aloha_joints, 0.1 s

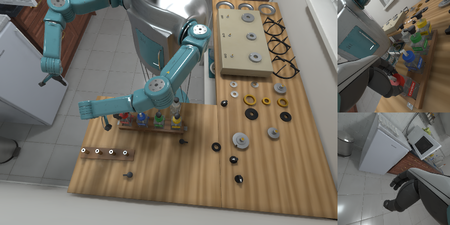R joints 102 23 -114 71 76 -98 137, 574 -275 127, 0 0 -100, 0 -100 0, 42, tips 15 18 124, 24 75 125, 7 75 125. L joints 97 17 -104 62 125 -102 -131, 468 139 135, 0 -1 -100, 100 9 0, 32, tips 16 -23 124, 23 -70 125, 6 -69 125. Torso joints 316. Base. Camera 570 541 893, -32 -29 -90, -68 73 1
[1.690, 0.304, -1.821, 1.089, 2.179, -1.777, -2.287, 0.33, 0.016, -0.023, 0.124, 0.023, -0.070, 0.125, 0.006, -0.069, 0.125, 1.773, 0.410, -1.984, 1.237, 1.331, -1.708, 2.393, 0.44, 0.015, 0.018, 0.124, 0.024, 0.075, 0.125, 0.007, 0.075, 0.125, 0.316, 0.000, 0.000, 0.000]

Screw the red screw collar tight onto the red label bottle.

[1.711, 0.237, -1.872, 1.081, 2.110, -1.847, -2.505, 0.17, 0.016, -0.039, 0.120, 0.023, -0.062, 0.124, 0.006, -0.062, 0.123, 1.773, 0.410, -1.984, 1.237, 1.331, -1.708, 2.393, 0.43, 0.015, 0.018, 0.124, 0.024, 0.075, 0.125, 0.007, 0.075, 0.125, 0.316, 0.000, 0.000, 0.000]
